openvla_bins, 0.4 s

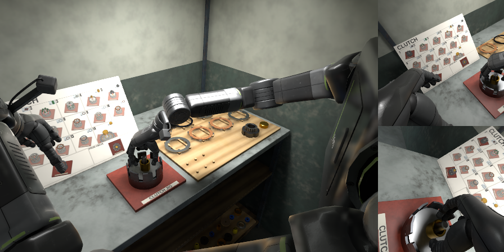R -147 118 786, -3 85 52, -100 -6 4, 42, tips 15 18 125, 23 75 126, 6 75 126, -10 41 64, -22 40 58. L -296 60 532, 27 71 64, 52 46 -72, 96, tips 15 12 123, 21 -106 124, 4 -106 125, -13 -107 122, -28 -104 102. Base. Camera 1349, 2 -85 -52

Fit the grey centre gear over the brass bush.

133 100 115 128 127 127 116 128 127 128 128 130 128 128 130 128 128 127 129 129 128 129 128 128 128 128 128 128 255 128 128 128 128 128 128 128 128 128 128 128 128 128 128 128 128 128 128
